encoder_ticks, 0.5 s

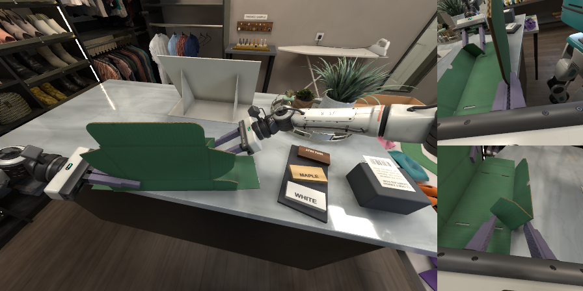R joints 93 31 -116 80 -19 39 -86, 531 15 29, 1 83 -56, 100 -1 0, 62. L joints 12 76 -24 102 -37 69 -95, 383 236 57, 4 -92 -39, -100 -1 -7, 3. Torso joints 381. Base. Head 0 45. Camera 151 0 433, 71 0 -70, 0 -100 0
3106,2399,729,2953,1837,2492,1074,62,2183,2917,1774,3203,1623,2832,969,3,381,0,0,2048,2049,2556

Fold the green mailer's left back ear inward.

3334,2519,545,3215,1656,2454,1278,58,2185,2917,1772,3207,1617,2828,975,0,379,0,0,2048,2049,2556
